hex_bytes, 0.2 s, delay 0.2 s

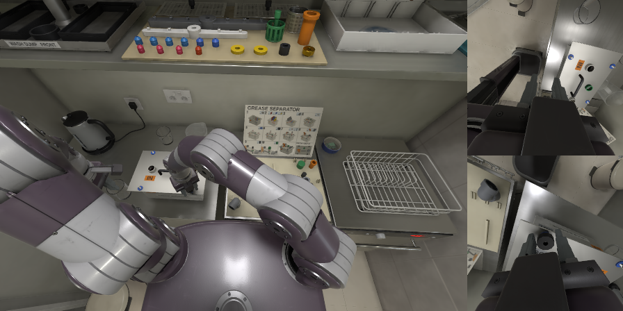R -184 721 308, 0 100 -1, -85 0 -52, 41. L -388 546 219, 0 100 1, 2 -1 100, 32. Base. Camera 903, 0 83 56, 100 0 0

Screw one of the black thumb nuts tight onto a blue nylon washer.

8017FF8007EC7F47F0FD7800800800800800800AA1800800800
